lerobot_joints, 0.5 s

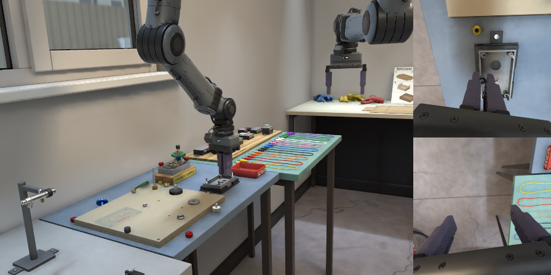R joints 16 -5 -17 81 -1 -98 19, 507 -95 1099, 0 0 -100, 0 100 0, 94. L joints -14 8 -5 76 -12 -60 -3, 285 257 862, 0 1 -100, 34 94 1, 12. Torso joints 764. Base. Camera -828 -188 1239, 89 40 -21, 40 -91 -6
{"right_j1.pos": 16.2, "right_j2.pos": -5.2, "right_j3.pos": -17.0, "right_j4.pos": 80.6, "right_j5.pos": -0.9, "right_j6.pos": -97.5, "right_j7.pos": 18.6, "right_grip.pos": 100, "left_j1.pos": -14.3, "left_j2.pos": 7.7, "left_j3.pos": -5.5, "left_j4.pos": 76.0, "left_j5.pos": -11.5, "left_j6.pos": -60.5, "left_j7.pos": -2.7, "left_grip.pos": 12, "t1.pos": 763.7, "forward.pos": 0.0, "left.pos": 0.0, "turn_left.pos": 0.0}

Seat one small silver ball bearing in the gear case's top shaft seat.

{"right_j1.pos": 16.2, "right_j2.pos": -5.2, "right_j3.pos": -16.9, "right_j4.pos": 80.5, "right_j5.pos": -0.9, "right_j6.pos": -97.6, "right_j7.pos": 18.5, "right_grip.pos": 100, "left_j1.pos": -3.6, "left_j2.pos": 8.3, "left_j3.pos": -5.0, "left_j4.pos": 60.2, "left_j5.pos": -13.4, "left_j6.pos": -55.2, "left_j7.pos": -6.0, "left_grip.pos": 0, "t1.pos": 763.8, "forward.pos": 0.0, "left.pos": -0.1, "turn_left.pos": 0.0}
